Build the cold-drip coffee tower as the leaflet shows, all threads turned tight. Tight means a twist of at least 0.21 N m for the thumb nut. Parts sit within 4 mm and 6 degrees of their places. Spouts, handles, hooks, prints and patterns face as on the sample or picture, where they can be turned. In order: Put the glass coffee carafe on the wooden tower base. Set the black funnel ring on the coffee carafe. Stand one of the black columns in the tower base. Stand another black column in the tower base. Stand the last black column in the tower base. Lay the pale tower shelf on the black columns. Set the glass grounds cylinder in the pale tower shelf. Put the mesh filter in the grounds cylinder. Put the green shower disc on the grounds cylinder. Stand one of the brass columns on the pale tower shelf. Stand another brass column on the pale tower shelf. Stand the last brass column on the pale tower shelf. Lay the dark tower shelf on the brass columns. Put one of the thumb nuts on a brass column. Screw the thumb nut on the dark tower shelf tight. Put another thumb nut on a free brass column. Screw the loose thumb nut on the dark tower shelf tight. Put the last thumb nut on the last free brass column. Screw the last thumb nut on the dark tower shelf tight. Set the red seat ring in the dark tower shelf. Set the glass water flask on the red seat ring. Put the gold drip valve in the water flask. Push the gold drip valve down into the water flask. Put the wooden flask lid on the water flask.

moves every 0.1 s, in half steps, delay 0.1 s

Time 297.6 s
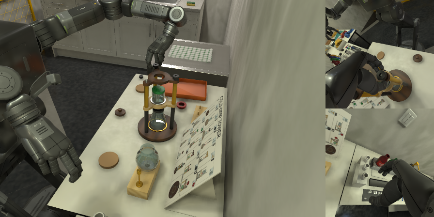C537 R448615339500600500584500445070t516505624i521590625m504589625r490540566l479539560e380593294 L499621485500600501560499580033t515477624i524430625m506429625r490458557l478459552e444571530

L497498501498390499500r500502506l501501504
L498498499501390498500r500502505e424506572
L496498499501392498500r500501505l500500502
L497496497498398499500r500500502
L497496497498408499500r500500502l500500502e451500533
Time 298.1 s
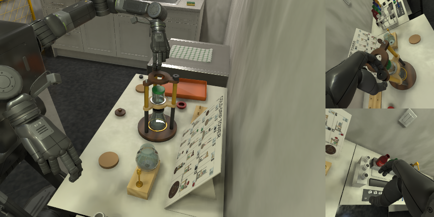C537 R448615339500600500584500445070t516505624i521590625m504589625r490540566l479539560e380593294 L499621485499600501466499594034t515477624i524429625m506428626r490460565l478461557e426574548

L499498497498412499500
L499498497500416500500l500500502e480506514
L498500499500416500500e495518507
L498500499500412500500e510514497
L500498500500406500500l501500501
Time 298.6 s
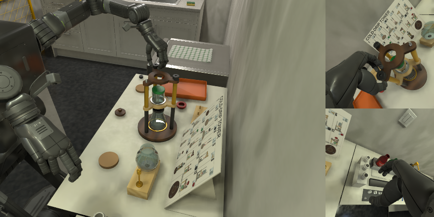C537 R447615339500600500584500445070t516505624i521590625m504589625r490540566l479539560e380593294 L499621485499600500410499543034t515477624i524429625m506428626r490460566l478461559e422576551

L501496498500402500500
L501496498500394500500
L501498498502390501500
L500498500502390501500
L500498500502400501500e562462425
